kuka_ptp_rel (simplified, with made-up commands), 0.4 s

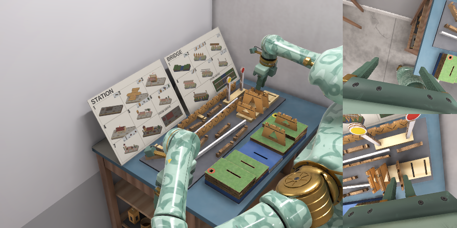R joints 68 54 -45 73 101 -112 46, 587 -463 121, 17 0 -99, -1 -100 0, 20. L joints 73 67 -50 130 125 -126 101, 426 300 204, 20 0 -98, -1 -100 0, 110. Torso joints 271. Base. Camera -102 850 1037, 55 -59 -59, -75 -65 -5

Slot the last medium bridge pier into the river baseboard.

R: PTP_REL {A1 -3.45, A2 -1.05, A3 0.53, A4 -1.67, A5 -3.81, A6 5.60, A7 -4.21}
